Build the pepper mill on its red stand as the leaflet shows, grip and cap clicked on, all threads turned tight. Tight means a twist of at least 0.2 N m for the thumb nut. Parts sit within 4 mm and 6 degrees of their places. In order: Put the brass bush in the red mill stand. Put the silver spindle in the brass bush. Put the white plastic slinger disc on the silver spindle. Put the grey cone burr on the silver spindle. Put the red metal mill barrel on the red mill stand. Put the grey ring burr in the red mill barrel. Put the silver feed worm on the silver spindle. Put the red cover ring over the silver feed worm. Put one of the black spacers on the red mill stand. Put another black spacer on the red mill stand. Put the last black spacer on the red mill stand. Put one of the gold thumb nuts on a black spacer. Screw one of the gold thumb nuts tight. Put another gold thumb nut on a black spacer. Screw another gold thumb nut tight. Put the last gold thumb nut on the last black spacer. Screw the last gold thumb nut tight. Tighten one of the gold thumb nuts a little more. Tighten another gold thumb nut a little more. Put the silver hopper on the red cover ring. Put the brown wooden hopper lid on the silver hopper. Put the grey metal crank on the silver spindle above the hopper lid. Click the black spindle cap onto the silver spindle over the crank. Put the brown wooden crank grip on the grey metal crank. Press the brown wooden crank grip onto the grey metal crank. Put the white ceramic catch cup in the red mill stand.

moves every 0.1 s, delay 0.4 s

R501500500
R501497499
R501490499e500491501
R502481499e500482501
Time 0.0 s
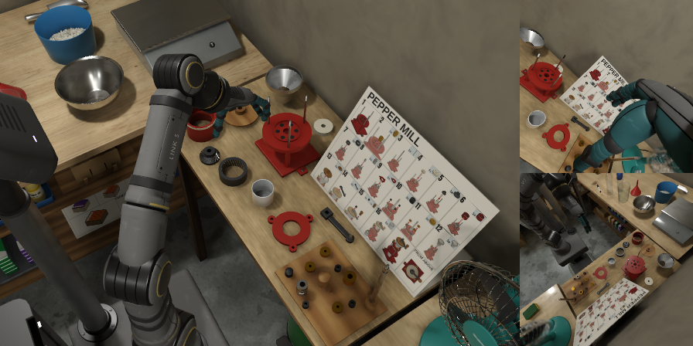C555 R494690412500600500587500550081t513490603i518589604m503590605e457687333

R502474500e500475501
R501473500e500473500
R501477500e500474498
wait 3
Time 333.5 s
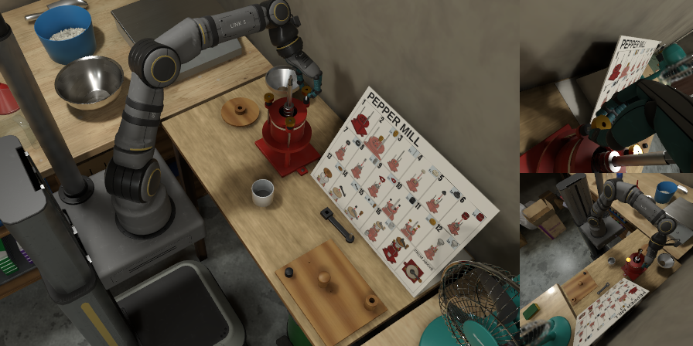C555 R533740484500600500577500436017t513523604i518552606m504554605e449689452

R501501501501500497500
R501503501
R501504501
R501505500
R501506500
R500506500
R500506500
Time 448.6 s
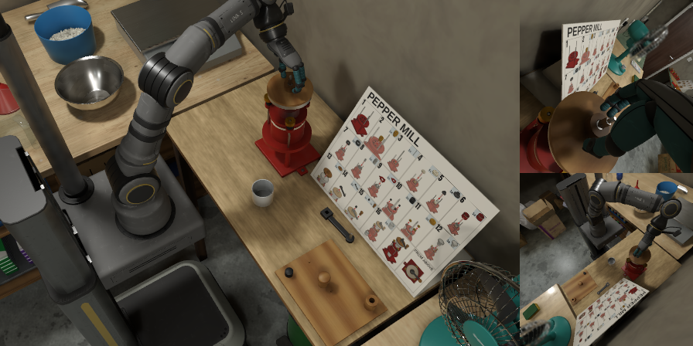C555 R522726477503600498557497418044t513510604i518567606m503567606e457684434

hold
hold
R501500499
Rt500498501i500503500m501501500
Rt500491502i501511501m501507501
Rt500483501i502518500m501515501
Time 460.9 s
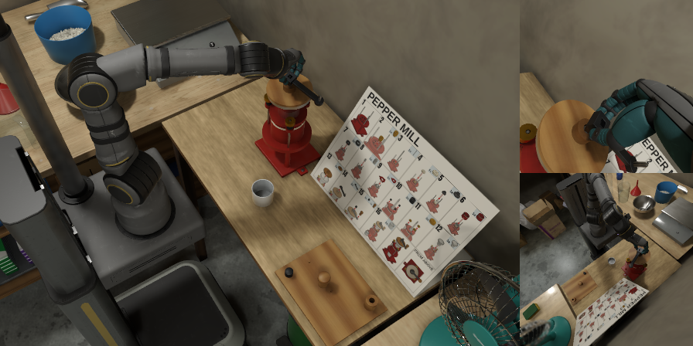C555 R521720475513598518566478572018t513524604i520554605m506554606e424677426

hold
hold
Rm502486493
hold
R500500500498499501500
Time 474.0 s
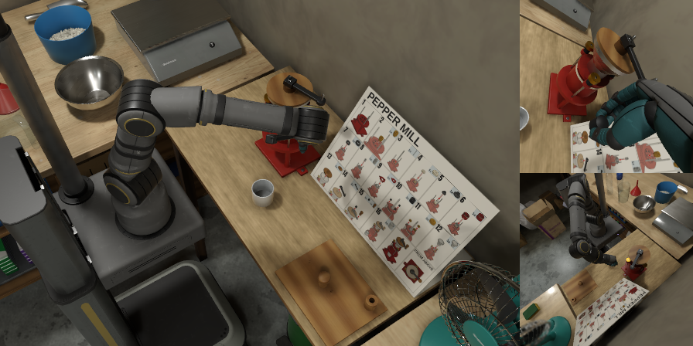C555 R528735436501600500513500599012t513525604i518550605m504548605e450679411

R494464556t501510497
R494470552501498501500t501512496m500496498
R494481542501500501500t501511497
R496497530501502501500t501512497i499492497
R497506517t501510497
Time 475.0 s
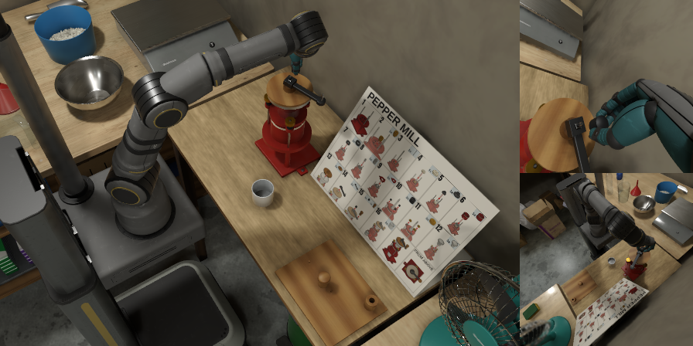C555 R524713476500600500504500600012t513524604i517550605m504548605e456681418

R496502498503500501500
R492504496506500503500
R492506496
R495506498
R498506500
R500505500
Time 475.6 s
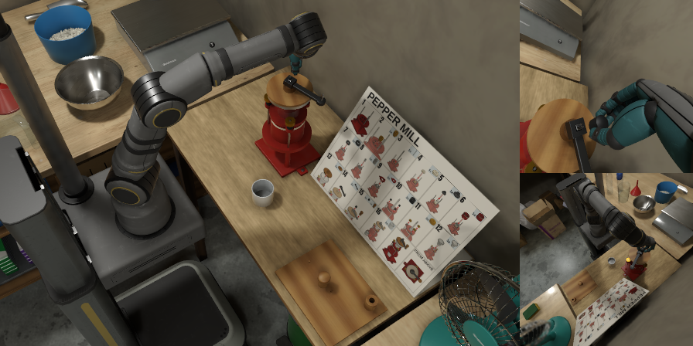C555 R524713476500600501504499600012t513525604i518551605m504549605e456680418

R500505500
R501505500
R501505500
R501505500
Rt500509498i499492497m500496498
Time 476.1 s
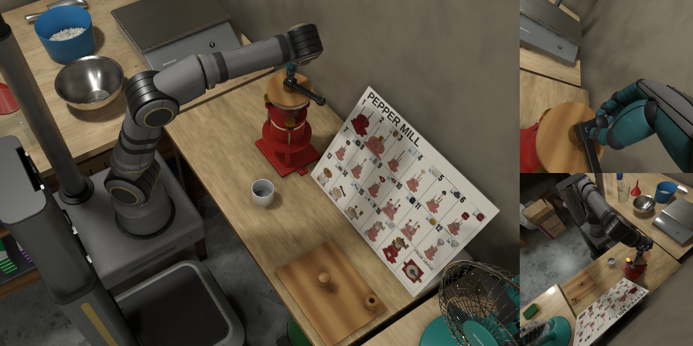C555 R521716475497600506504494600012t513525604i518551605m504549605e453679417

hold
hold
hold
hold
hold
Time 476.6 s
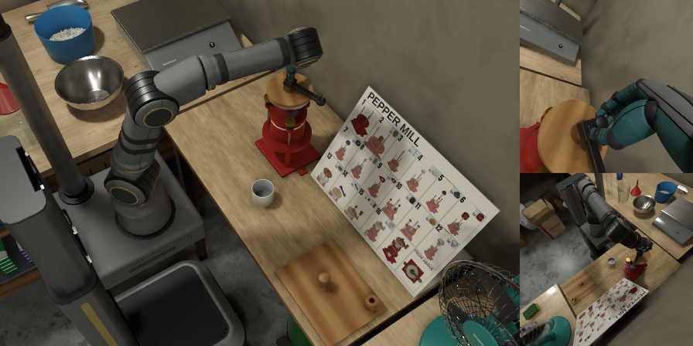C555 R521718475497600506504494600012t513525604i518551605m503548605e453679417

hold
hold
hold
hold
hold
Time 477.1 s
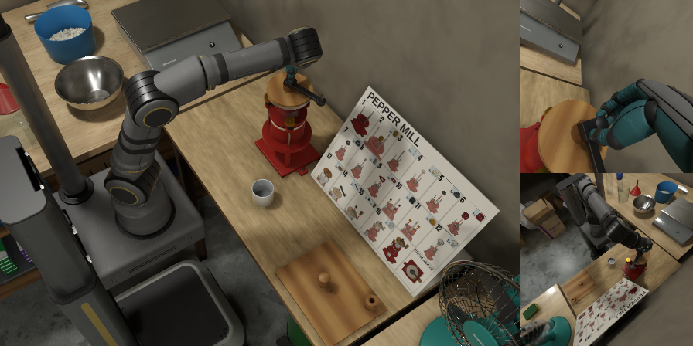C555 R521718475497600506504494600012t512524604i518550605m503548605e453679417

hold
Rt502510498i499494498m500497499
hold
R500500499t502511497i499493497
R500502499t502514496i500491497m501496498
R500505500t502515496i500490497m501495498
R501507500
R501508500t501514496i499489496
R500508500
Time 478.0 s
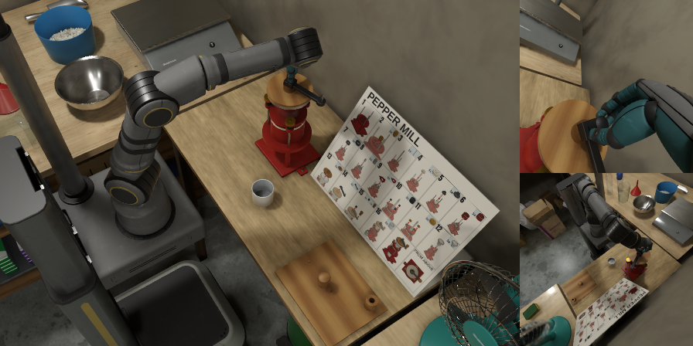C555 R521718475497600506504494600012t512524605i517550605m503548605e453679417

R500508500t501515495
R501509500t502517494i499488495m500494497
R501509500t503519494i499487495m500493497
R501509499t503520493i499486494
hold
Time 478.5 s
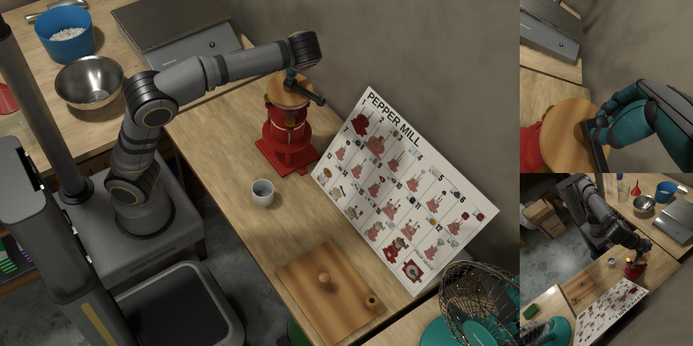C555 R521720476497600506504494600011t512525605i518550605m504548605e453679417

Rt503521493i500488496
hold
hold
hold
R501504500
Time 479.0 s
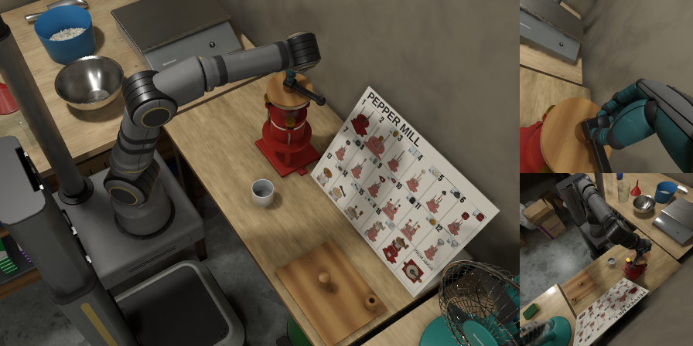C555 R521721476498600506505494600011t512525604i517550605m503547604e452679417

R501501500t502519494m500494498
R502498500
R501496500
R501495500t502517494i499489495
R501495500t502515495i499490496m501495497
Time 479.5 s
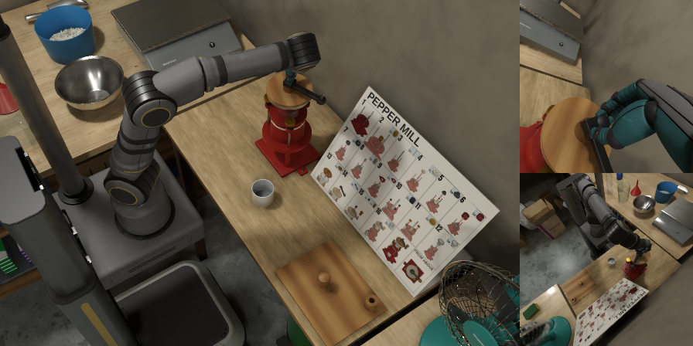C555 R521721475498600506505494600011t512526604i518550605m503548605e452679417

R501495499t502513496i499492497m501496498
R500496499t502515496i499491497m501495498
Rt502516495i499490497
Rt502517494i499489496m500494497
hold
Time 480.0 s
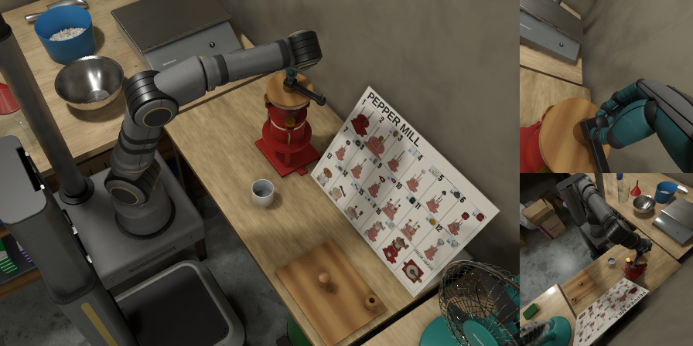C555 R521719476497600506505495600011t512525604i518550605m503548605e453679417

hold
hold
R500500500
R500501501
R500502502
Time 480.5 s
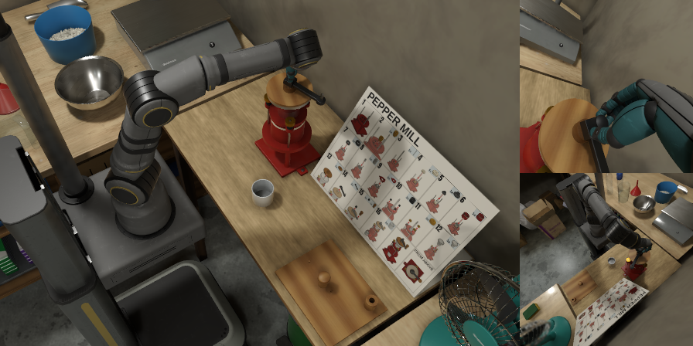C555 R521719475497600506505494600011t513526604i518551605m503548605e453679417

hold
R500501501
hold
hold
hold
Rt501513496i500492497m500495498
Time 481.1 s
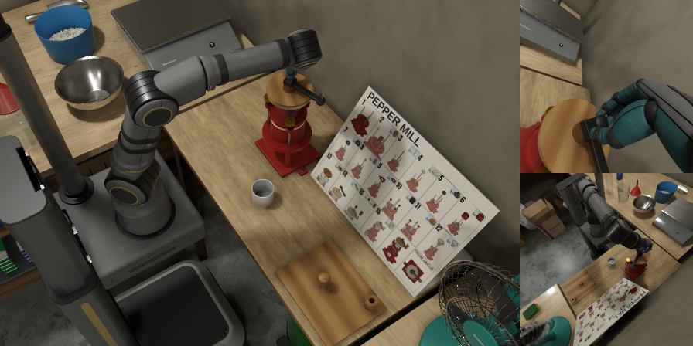C555 R521719476497600506505494600011t513526604i518551605m503548605e453679417

Rt500504499i500497499m500498499
Rt500499500i500501500m500501500
Rt500499500i500501500m500502500
Rt500499500i500502500m500502500
Rt500498500i500502500m500502500
Rt500495500i500506500m500507500
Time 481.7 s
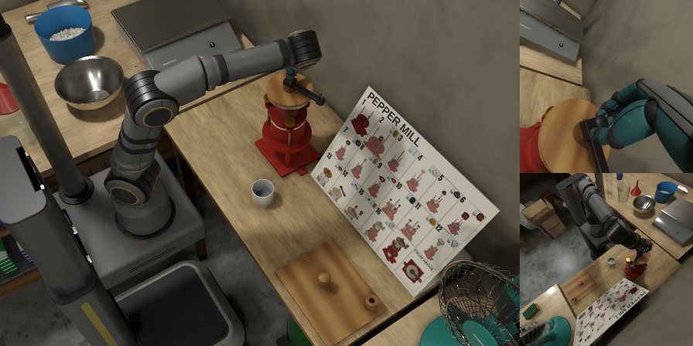C555 R521720476497600506504495600012t512525604i518551605m503548605e453679417

Rt501490500i500510500m500513500
Rt501488500i500513500m500515500
Rt500492500
hold
hold
hold
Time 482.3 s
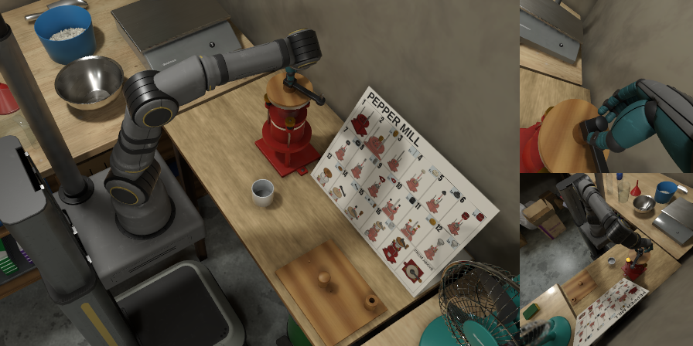C555 R521719476497600506504494600030t513517605i518560606m503559605e453679417

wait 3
R501498500
R500491500
R501483498
R505479489
R511482477500501500500
R517493461499504500500
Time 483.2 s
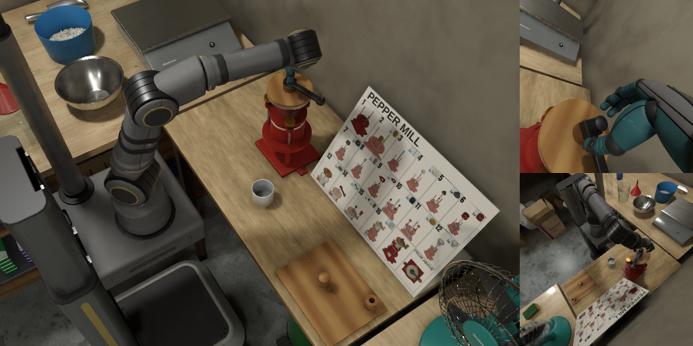C555 R521719476497600506505494600044t513511605i518567606m503567605e453679417

R520505449499507500500
R521515442499510500500
R520522439499511500500
R519527439498512500500
R517530439498513500500
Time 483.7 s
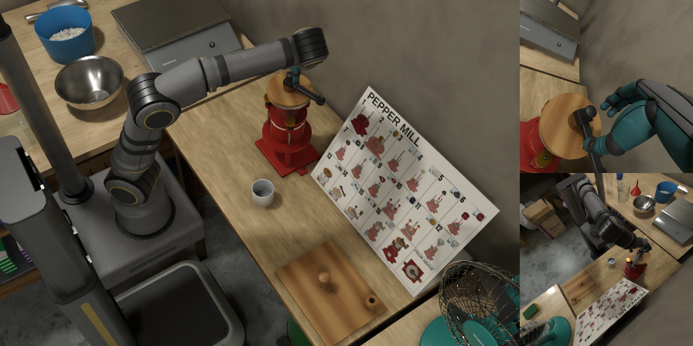C555 R525714468498600505507495600044t513511605i518567606m503567605e454680416

R515532440498513500500e499501486
R514533440499513500500
R513535441499513500500
R512536442499512499500
R511538442498512499500
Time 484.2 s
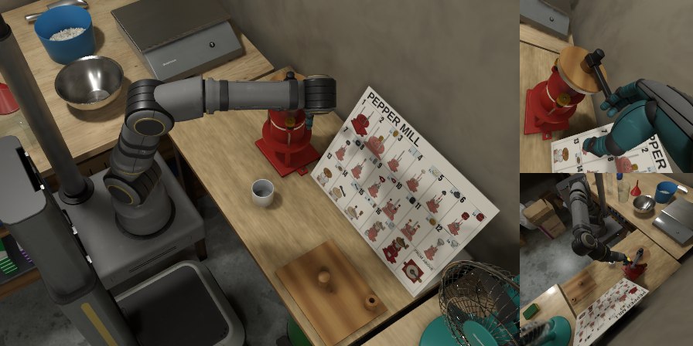C555 R533723443498600504523496597044t512511605i518567606m503567605e453680412

R510539442498513500500
R509540443498513500500
R509540444499513500500
R508541444499513500500
R507542445499513500500
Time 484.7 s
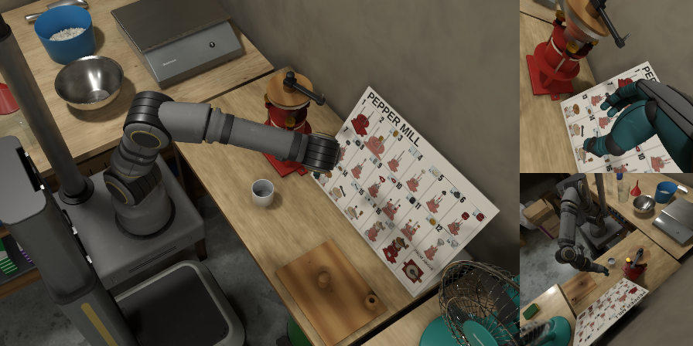C555 R538738419500600503540497592044t512511605i518567606m503567605e454681406

R505543445498513500500
R504543446498513500500
R503542449498513500500
R503541453499513500500
R502536460499513500500
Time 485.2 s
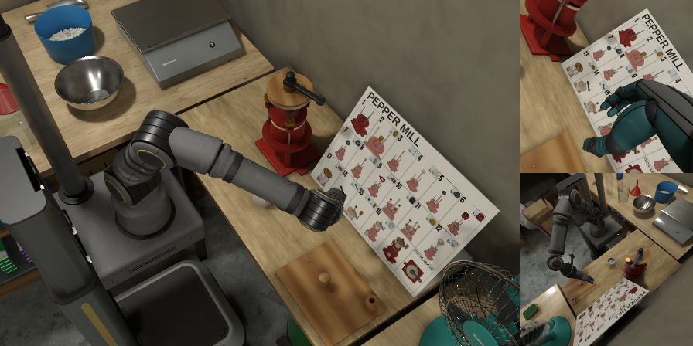C555 R542753398500600502554498584044t512511605i518567606m503567605e459685398

R501529468499512500500
R500518480
hold
R500503497
hold
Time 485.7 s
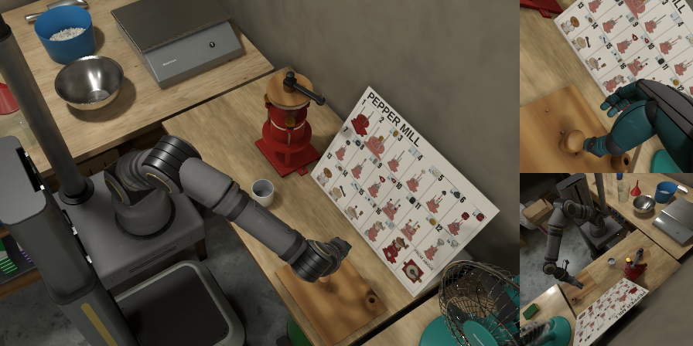C555 R543771376500600501570500571044t512511605i518567606m503567605e464692389

hold
hold
R499509503
R497518505
R496526506
R496527506
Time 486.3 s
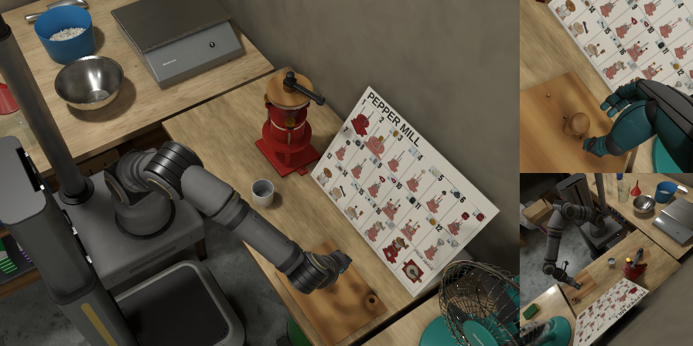C555 R543775373500600500574500568044t512511605i518567606m503567605e465693386

R496525506
R496520505
R497513504
hold
hold
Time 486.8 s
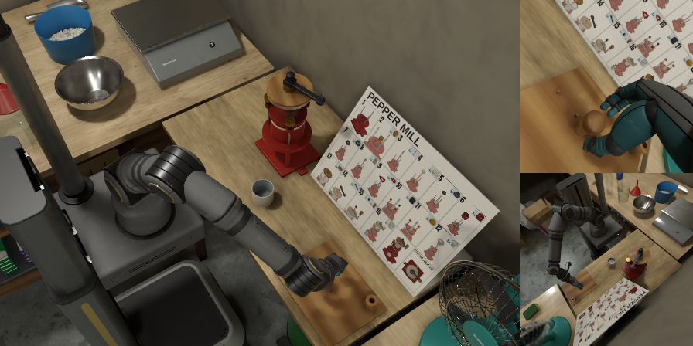C555 R542783374500600500574500568044t512511605i518567606m503567605e465695385

hold
hold
Rt500504500i500497500m500497500
Rt500507500i500495500m500495500
Ri500495500m500495500
Rt500505500i500494500m500495500
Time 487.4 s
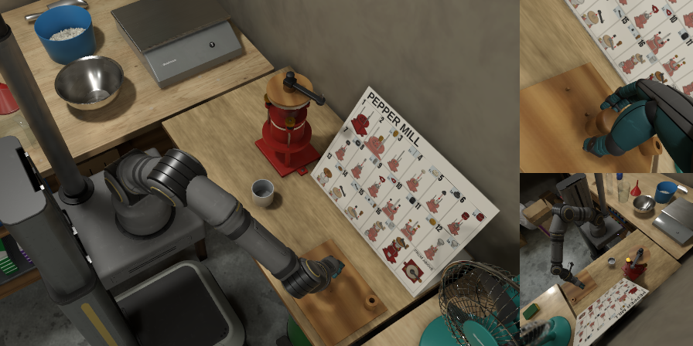C555 R541787375500600500574500568044t512511605i518567606m503567605e466696384

Rt500505500i500494500m500495500
Rt500505500i500494500m500495500
Rt500505500i500494500m500495500
Rt500505500i500494500m500495500
Rt500505500i500494500m500495500
Rt500505500i500494500m500494500
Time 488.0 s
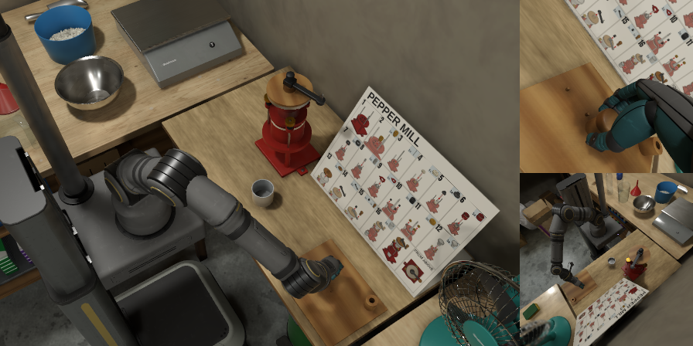C555 R541787375500600500574500568029t513518605i518560606m503560605e466696384

Rt500501500i500499500m500494500
Rt500500499m500497500
Rt501510498i499492498m501498499
Rt501517495i499488496m501497498
R501499500
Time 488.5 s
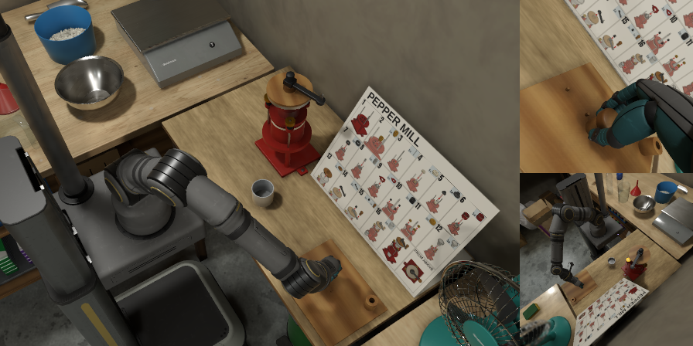C555 R541787375500600500574500568017t513524605i518553606m503553606e466696384

R501491501499502500500m500496498
R503482502499504500500t502515496
R507472505498509501500
R513464510498513502500
R519456517498518502500t503516495i499488496
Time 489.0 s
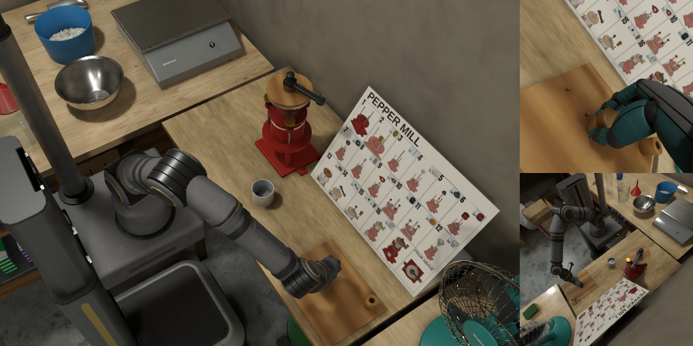C555 R541787375500600500574500568014t512525605i518552606m504551606e466696384

R523450524498522502500m500495498
R524446531499524501500
R523445536499525501500t502517495
R521444540499525501500
R518445543500525501500t502519494i499486495m501495497
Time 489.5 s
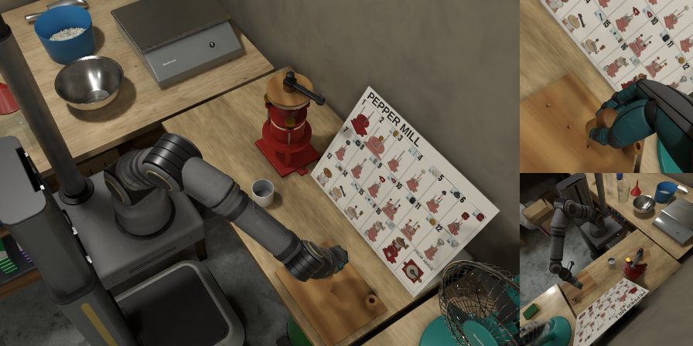C555 R544776378498600498582503557014t512525605i518552606m503551605e464690391

R514445546500526500500m501494497
R511446549500526500500
R507448551500526500500
R504449552500526500500
R501451554500526499500
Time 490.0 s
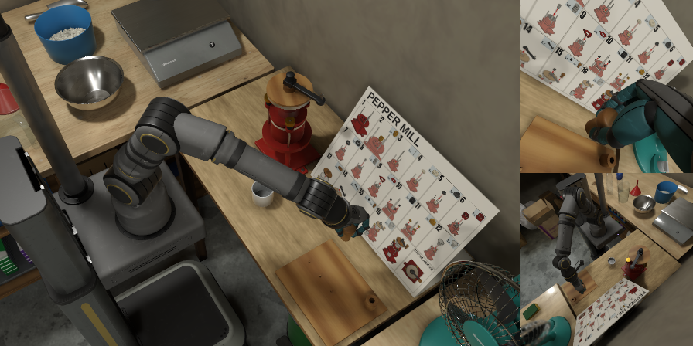C555 R552756390495600497595506530014t512525605i518552606m503551605e459683406

R497452555500526499500
R494455557500526499500
R491457558500526499500
R488459558500526499500
R485462558500526499500
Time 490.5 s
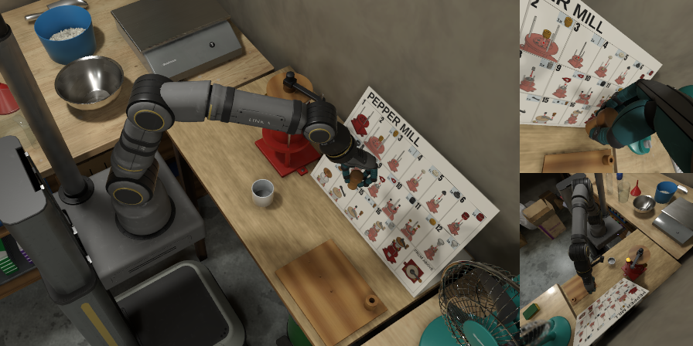C555 R555733413494600499599506491014t512525605i518552606m503551605e454680416

R482467558500526499500
R480471557500525498500
R479477554499525498500
R479484549499525498500
R482493540499523498500
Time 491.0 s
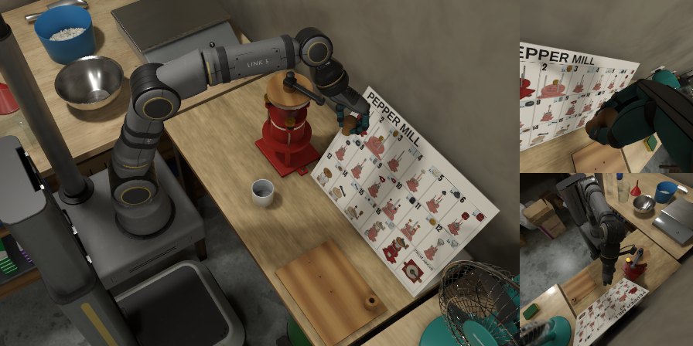C555 R551715437495600501590505456014t512525605i518552606m503551605e454680423

R485502531499521498500
R490511519499516499500
R495516510499510500500
R498513504499505500500
hold
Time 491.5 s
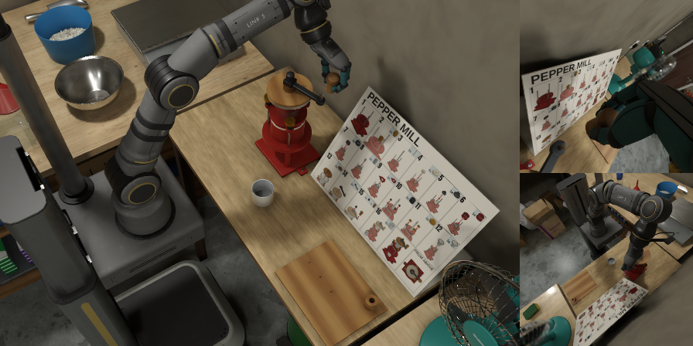C555 R543707458499600501569502428014t512525605i518552606m503551605e460685435

R500503500500501500500
hold
Rt503519494
hold
R501502497502500501500
